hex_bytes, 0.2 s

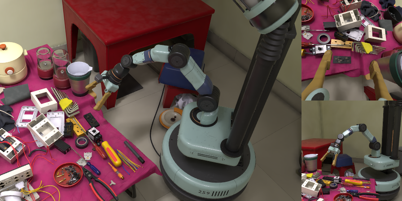R -163 981 1033, -64 75 -16, -39 -15 91, 100. Camera 1391, 5 69 72, 100 -8 0

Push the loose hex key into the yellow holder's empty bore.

82D7A57778347EF96F000
